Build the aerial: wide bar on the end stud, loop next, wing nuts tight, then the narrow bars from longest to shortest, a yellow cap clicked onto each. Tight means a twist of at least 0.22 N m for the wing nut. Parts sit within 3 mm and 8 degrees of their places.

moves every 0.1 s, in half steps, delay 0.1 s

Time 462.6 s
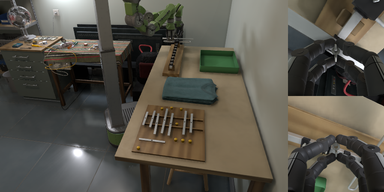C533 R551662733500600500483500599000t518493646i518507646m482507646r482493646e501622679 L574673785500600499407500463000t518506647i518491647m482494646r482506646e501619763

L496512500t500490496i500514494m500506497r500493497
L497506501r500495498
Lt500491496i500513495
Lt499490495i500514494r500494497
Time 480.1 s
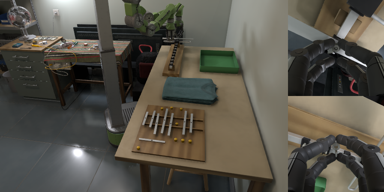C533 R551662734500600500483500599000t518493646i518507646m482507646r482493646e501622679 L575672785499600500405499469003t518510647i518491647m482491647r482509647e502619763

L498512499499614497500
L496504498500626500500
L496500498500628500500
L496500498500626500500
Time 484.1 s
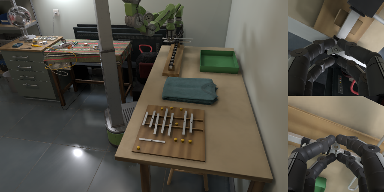C533 R551662734500600500483500599000t518493646i518507646m482507646r482493646e501622679 L575673785500600500402500481003t518509647i518491647m482490646r482509647e501620762

L498504499500626500500
L496500498500626500500
L498500499500626500500t500501500m500500501
L498498499500626500500
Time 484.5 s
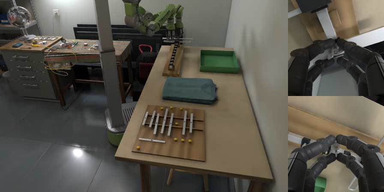C533 R551662733500600500483500599000t518493646i518507646m482507646r482493646e501622679 L575674785500600500423500564002t519509646i518491647m482490646r482509647e501619762

L498498499500626500500
L498498499500626500500
L498500499500626500500t499501501m500501500
L498498499500626500500
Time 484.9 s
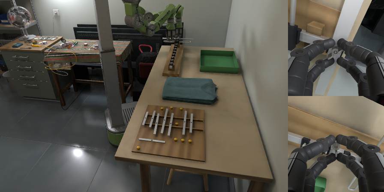C533 R551662734500600500483500599000t518493646i518507646m482507646r482493646e501622679 L575674785500600500502500600003t519509646i518491647m482490647r482509647e501619762

L496498498500626500500
L496498498500626500500m500501499
L498498499501626498500
L498498499501626498500
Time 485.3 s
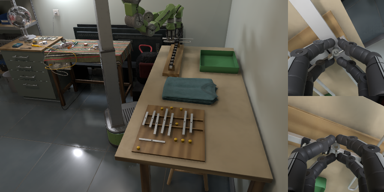C533 R551662733500600500483500599000t518493646i518507646m482507646r482493646e501622679 L575675785500600500580500560003t518510647i518491647m482490647r482509647e501618762

L498498499500610500500
L498488499500526500500
L498478499500434500500t500500499m500501500
L498476499500384500500
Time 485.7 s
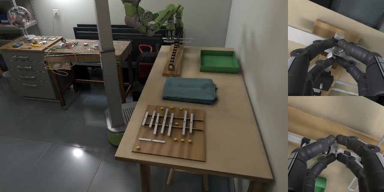C533 R551662734500600500483500599000t518493646i518507646m482507646r482493646e501622679 L575673785500600500598500521004t518510647i518491647m482491646r482509647e501617762

L498480499500376500500m500501500
L499488497500374500500m500499500
L497496497500374500500m500499500
L499498497500374500500
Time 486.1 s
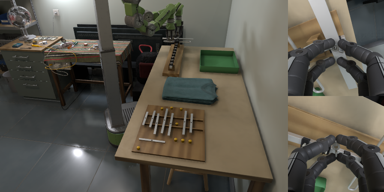C533 R551662734500600500483500599000t518493646i518507646m482507646r482493646e501622679 L575670785500600500545500589003t518510646i518491647m482491646r482509647e501617762

L499498497500376500500
Rt500508497i501487494m501489495r501513494 L498496499500374500500
L496498498500374500500
L498498499500374500500
